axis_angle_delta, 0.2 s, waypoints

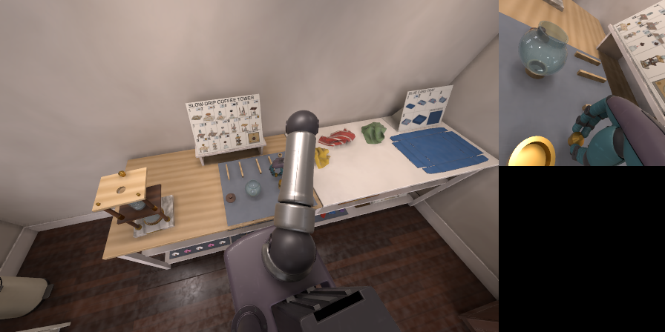R 504 -214 70, 1 0 -100, 59 81 0, 15, tips 15 32 124, 25 61 125, 7 62 125, -10 43 56, -22 42 51. Base. Camera 13 128 920, 57 -19 -80, -32 -95 0

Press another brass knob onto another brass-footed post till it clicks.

position: -0.3 4.1 5.0; rotation: 0.02 0.03 1.00 2.0; gripper: 0.1; thumb: 0.3 1.9 -0.7; index: -0.2 -1.1 -0.4; middle: -0.1 -0.8 -0.3; ring: 0.0 0.0 0.0; little: 0.1 -0.1 0.0
base: 0.0 0.0 0.0
